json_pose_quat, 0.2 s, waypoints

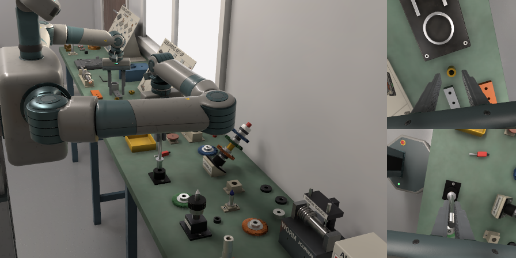R 444 -16 1015, 0 0 -100, 100 9 0, 12. L 464 717 904, 0 0 -100, -99 17 0, 48. Base. Camera -14 -1385 1730, 35 83 -43, 93 -37 5
{"right": {"position": [0.444, -0.016, 1.015], "rotation": [0.000, -0.673, -0.740, 0.001], "gripper": 0.012}, "left": {"position": [0.464, 0.717, 0.904], "rotation": [0.001, -0.646, 0.764, 0.001], "gripper": 0.048}, "base": [0.000, 0.000, 0.000]}

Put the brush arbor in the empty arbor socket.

{"right": {"position": [0.443, -0.016, 1.008], "gripper": 0.000}}
